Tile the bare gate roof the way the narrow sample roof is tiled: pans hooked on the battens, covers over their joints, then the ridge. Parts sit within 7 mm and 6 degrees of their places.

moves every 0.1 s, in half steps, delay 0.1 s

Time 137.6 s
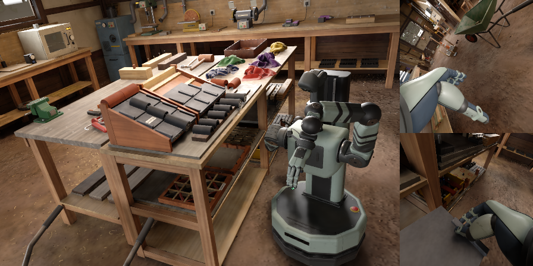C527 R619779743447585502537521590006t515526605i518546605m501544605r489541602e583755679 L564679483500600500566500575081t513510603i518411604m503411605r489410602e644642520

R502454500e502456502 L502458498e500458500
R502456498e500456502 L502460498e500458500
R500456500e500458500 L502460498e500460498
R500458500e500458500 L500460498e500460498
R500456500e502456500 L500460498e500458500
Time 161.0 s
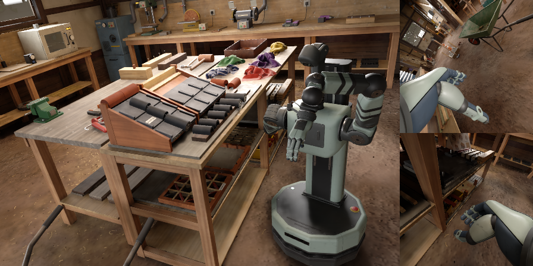C527 R619752743444582506535517592024t513520604i518557606m503557605r489559602e581725680 L564652483500600500566500575081t513510603i518411604m503411605r489410602e644613519

R500518498e500518500 L502518500e500518502
R502524498e500524500 L502524500e500526502
R502528500e500530500 L500530500e500530500
R500536500e500538500 L500538498e500536500
R500546500e500544498 L500546500e500542498
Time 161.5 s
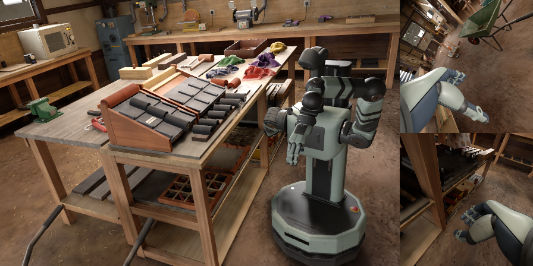C527 R619757743444582506535517592024t513520604i518557606m503557605r489559602e581730680 L564657483500600500566500575081t513510603i518411604m503411605r489410602e645617519

R500550500e502548496 L502550500e502544496
R500550500e502546496 L502550500e502544494
R502544500e502544498 L500544498e500542498
R502540500e500540500 L500540498e500540500
R500540498e500540500 L502540498e500540500
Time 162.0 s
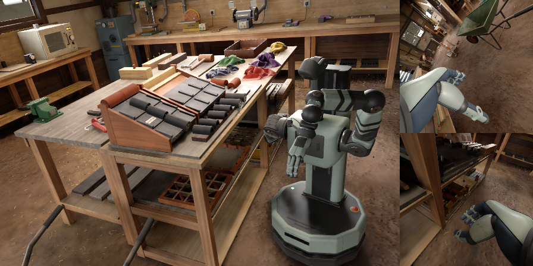C527 R619770743444582506535517592024t513520604i518557606m503557605r489559602e582742679 L564670483500600500566500575081t513510603i518411604m503411605r489410602e645629518

R500540498e500540500 L502542500e500540500
R500538500e500540502 L500540500e500542500
R500538500e500542500 L500540500e500542500
R500542500e500542500 L500544498e500542500
R500542500e500542500 L502542498e500542500
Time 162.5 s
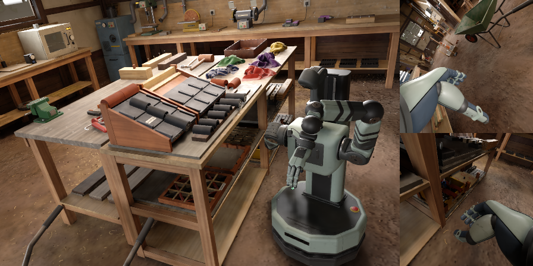C527 R619781743444582506536517592024t513520604i518557606m503557605r489559602e582753679 L564681483500600500566500575081t513510603i518411604m503411605r489410602e645640518

R502542500e500542500 L502542500e500542500
R502540500e500542500 L500540500e500542500
R500540498e500542500 L500540500e500542500
R500542500e500542500 L500544500e500542500
R500542500e500542500 L502542498e500542500
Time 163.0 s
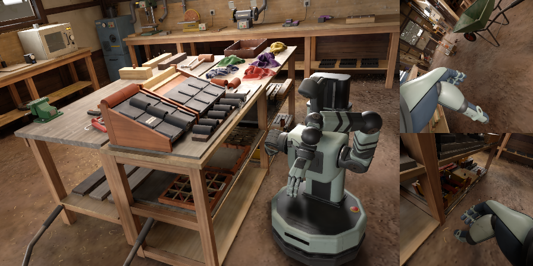C527 R619792743444582506535517592024t513520604i518557606m503557605r489559602e582764679 L564692483500600500566500575081t513510603i518411604m503411605r489410602e645651518

R500540500e500542500 L502540498e500542500
R500540500e500542500 L500542500e500542500
R500540500e500542500 L500542500e500542500
R500542498e500542500 L500542500e500542500
R502540500e500542500 L500540500e500542502
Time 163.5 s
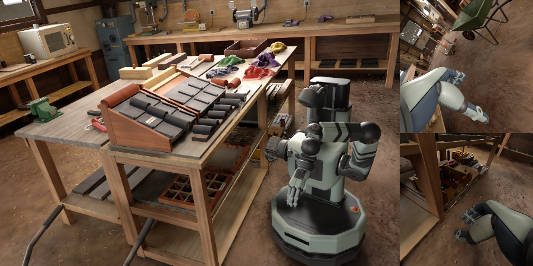C527 R619803743444582506535517592024t513520604i518557606m503557605r489559602e582776679 L564703483500600500566500575081t513510603i518411604m503411605r489410602e645663518

R502540500e500542500 L500540500e500542502
R500542500e500542500 L502540498e500542500
R500540500e500542500 L502542498e500542500
R500542500e500544500 L500544500e500542498
R500540500e500542500 L500542500e500542500
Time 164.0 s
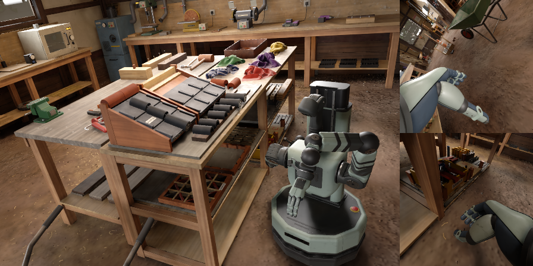C527 R619815743444582506535517592024t513520604i518557606m503557605r489559602e582787679 L564715483500600500566500575081t513510603i518411604m503411605r489410602e645674518

R500544500e500542500 L500542500e500542500
R500542500e500542500 L502540498e500542500
R500542498e500542500 L500542500e500542500
R500540500e500540500 L500542500e500542500
R500538500e500540500 L500540500e500542500
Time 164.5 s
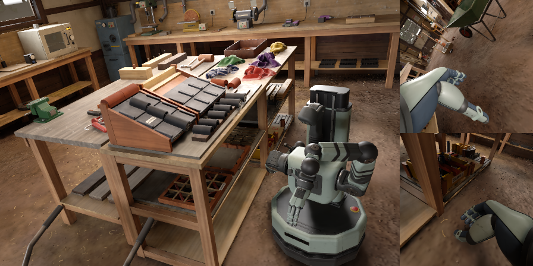C527 R619826743444582506535517592024t513520604i518557606m503557605r489559602e582798679 L564726483500600500566500575081t513510603i518411604m503411605r489410602e645685518

R500534500e498538502 L502534498e498540502
R500528500e498534506 L502528498e498538506
R500520500e498524504 L500520500e498526506
R500510500e500514502 L500512500e498514502
R500504500
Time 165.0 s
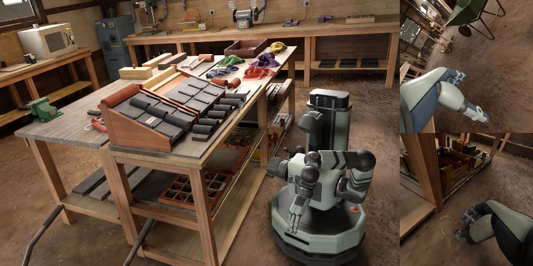C527 R619835743444582506536517592024t513520604i518557606m503557605r489559602e581808680 L564734483500600501566500575081t513510603i518411604m503411605r489410602e644695519

hold
hold
hold
R498500500 L500502500
R490502502502498502500
R476504505502494502500
